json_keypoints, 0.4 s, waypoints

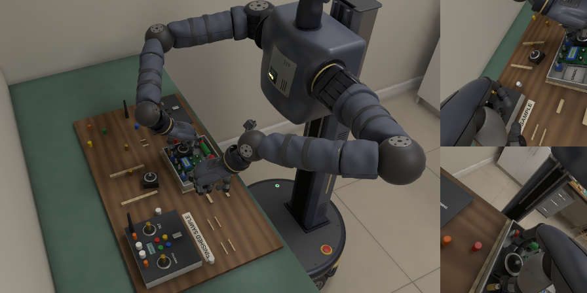R 423 -59 38, -1 0 -100, -100 0 1, 41, tips 15 19 124, 24 74 125, 6 74 125, -10 43 56, -22 41 51. L 454 215 138, 0 0 -100, -81 59 0, 15, tips 17 -25 106, 17 -68 108, 6 -44 74, -10 -40 66, -21 -39 60. Base. Camera 765 894 1018, -32 -64 -69, -90 44 1
{"right": {"points": [424.0, -59.0, 158.1, 453.4, -59.3, 37.9, 392.9, -59.0, 38.3], "thumb": [14.7, 18.5, 124.1], "index": [23.6, 74.0, 125.4], "middle": [6.3, 74.2, 125.0], "ring": [-10.0, 43.4, 55.7], "little": [-21.8, 41.4, 50.8]}, "left": {"points": [454.1, 214.2, 258.1, 440.1, 225.0, 138.1, 468.6, 204.2, 138.1], "thumb": [16.9, -25.4, 106.3], "index": [17.1, -68.0, 107.7], "middle": [6.3, -43.6, 73.9], "ring": [-9.7, -39.9, 65.8], "little": [-21.2, -38.8, 59.7]}, "base": [0.0, 0.0, 0.000]}

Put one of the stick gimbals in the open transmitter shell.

{"right": {"points": [423.4, -57.9, 158.7, 453.7, -58.6, 38.5, 391.9, -58.4, 38.8], "thumb": [15.0, 17.2, 124.1], "index": [23.6, 76.0, 125.4], "middle": [6.4, 76.2, 125.0], "ring": [-10.2, 43.7, 55.5], "little": [-21.4, 41.4, 50.8]}, "left": {"points": [454.2, 213.9, 258.2, 440.2, 224.7, 138.2, 468.7, 203.9, 138.2], "thumb": [17.0, -25.4, 106.3], "index": [17.3, -67.1, 107.6], "middle": [6.3, -43.8, 73.7], "ring": [-9.8, -39.9, 65.7], "little": [-20.9, -38.7, 59.8]}, "base": [0.0, 0.0, 0.001]}
